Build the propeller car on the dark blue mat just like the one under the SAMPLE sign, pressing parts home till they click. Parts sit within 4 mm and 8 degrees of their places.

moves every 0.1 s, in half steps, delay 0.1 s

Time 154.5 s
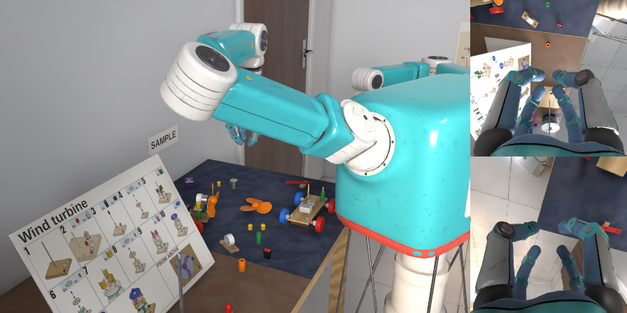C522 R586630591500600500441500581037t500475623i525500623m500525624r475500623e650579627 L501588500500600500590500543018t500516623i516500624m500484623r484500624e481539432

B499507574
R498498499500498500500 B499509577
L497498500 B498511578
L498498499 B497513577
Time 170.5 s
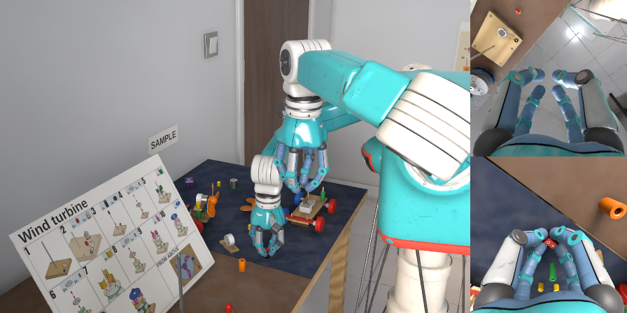C522 R513663510500600499420500561017t500489624i511500625m500519624r487500624e543604575 L523588444500600500548500588018t500516623i516500624m500484623r484500624e549539376

R501498498502498501500t500508496i489500493m500488495r509500494
R501494498t500511494i483500490m500483492r514500491
R500472500500500500500t500509495i487500493m500487494r511500494
R502450501500500500500
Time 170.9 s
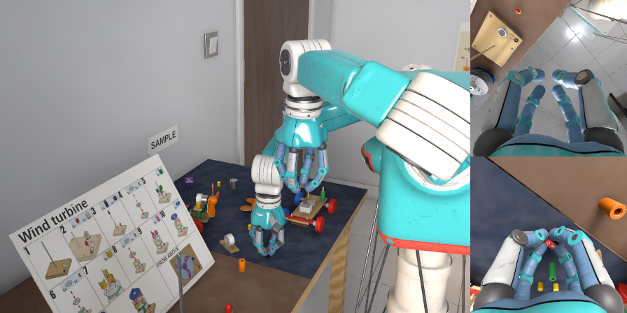C522 R513662510499600500420500560014t500490623i510500623m500518623r488500622e543604575 L523588444500600500548500588018t500516623i516500624m500484623r484500624e549539376

R505442504500492500500t500508496
R506444508500484500500
R510458513500474500500
R513472519500466500500e495480525
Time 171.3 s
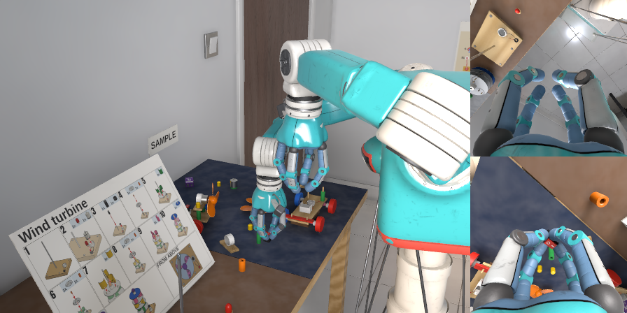C522 R514651511499600500415499553014t500490623i510500623m500518623r488500622e541599577 L523588444500600500548500588018t500516623i516500624m500484623r484500624e549539376

R513482521500462500500e497482526
R513486521500462500500
R515486520500462500500
R515486520501462498500
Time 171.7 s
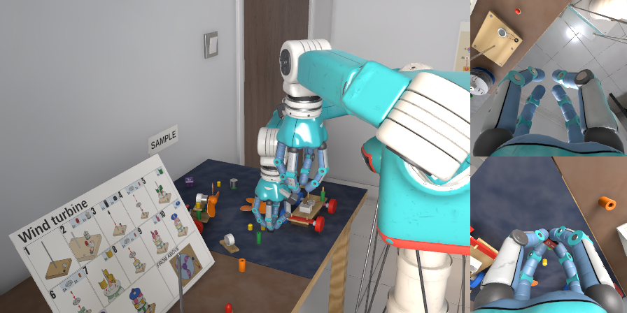C522 R516648515499600500404499528014t500490623i510500623m500518623r488500622e541595583 L523588444500600500548500588018t500516623i516500624m500484623r484500624e549539376

R515486520501462498500
R515486520500462500500
R513488521500462500500
R513488521500462500500
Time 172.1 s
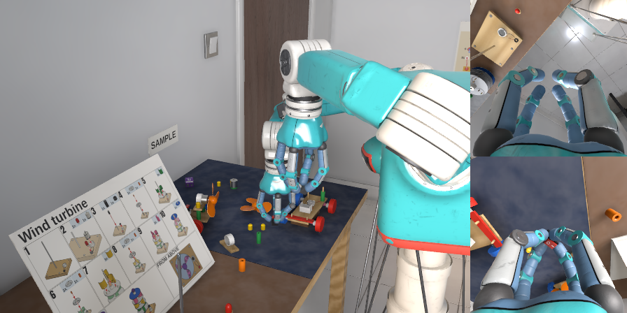C522 R519645520500600500400500499014t500490623i510500623m500518623r488500622e541593588 L523588444500600500548500588018t500516623i516500624m500484623r484500624e549539376

R513488521500462500500
R515488520500462500500
R515488520500462500500
R513490521500462500500
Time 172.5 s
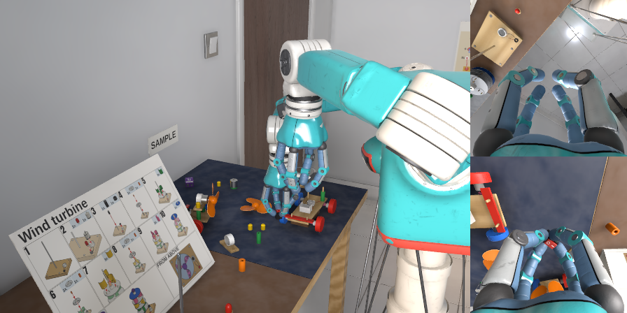C522 R522643524500600500404500471014t500490623i510500623m500518623r488500622e542591593 L523588444500600500548500588018t500516623i516500624m500484623r484500624e549539376

R513492521500462500500
R516494521500462500500
R516496521500462500500
R515496523500462500500
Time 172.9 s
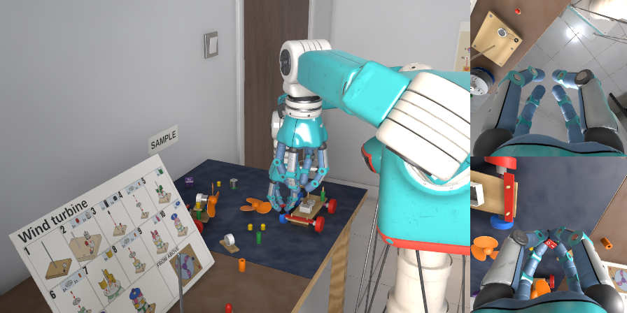C522 R525642529500600500417500445014t500490623i510500623m500518623r488500622e543590598 L523588444500600500548500588018t500516623i516500624m500484623r484500624e549539376

R515496523500462500500
R515498523500462500500
R515498523500462500500e508488525
R515498523500462500500
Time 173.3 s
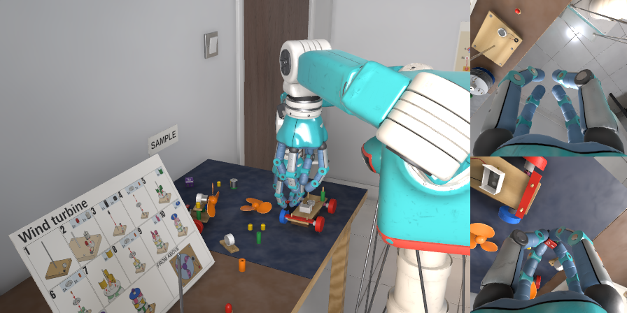C522 R528642534500600500436500423014t500490623i510500623m500518623r488500622e545589603 L523588444500600500548500588018t500516623i516500624m500484623r484500624e549539376

R515496523502462501500
R516498521500462500500
R515498523500462500500
R515498523500460500500
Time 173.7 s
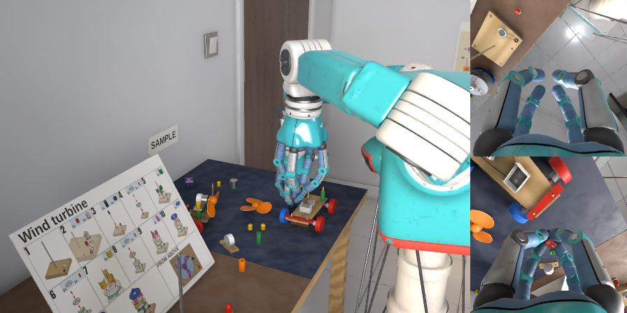C522 R531642539500600500460500408014t500490623i510500623m500518623r488500622e547587609 L523588444500600500548500588018t500516623i516500624m500484623r484500624e549539376

R515498523500460500500
R517498524500462500500
R517498524500462500500
R515498523500462500500
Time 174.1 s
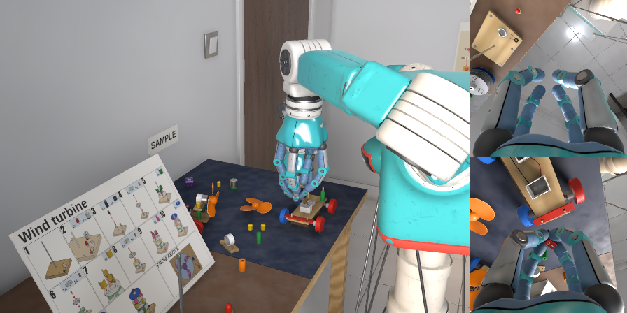C522 R535642544500600500489500401014t500490623i510500623m500518623r488500622e550586614 L523588444500600500548500588018t500516623i516500624m500484623r484500624e549539376

R516498521500462500500
R516500521500462500500
R515500523500462500500
R515500523500462500500
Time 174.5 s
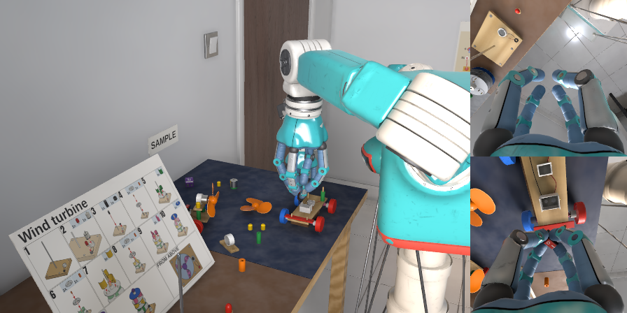C522 R538642549500600500518500402014t500490623i510500623m500518623r488500622e553585619 L523588444500600500548500588018t500516623i516500624m500484623r484500624e549539376

R515500523502462501500
R515500523502462501500
R515500523500462500500
R515502523500462500500
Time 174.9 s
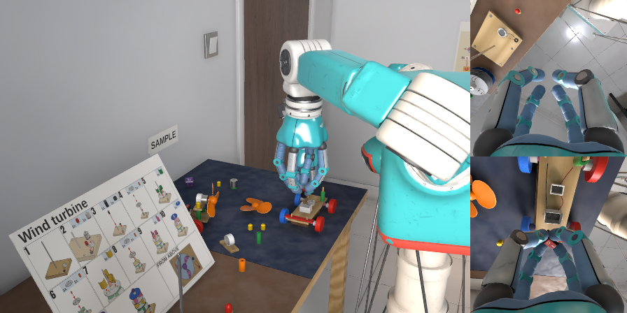C522 R541643554500600500545500411014t500490623i510500623m500518623r488500622e556584623 L523588444500600500548500588018t500516623i516500624m500484623r484500624e549539376

R516502521500462500500
R515502523501462498500
R515502523501462498500
R515502523500462500500
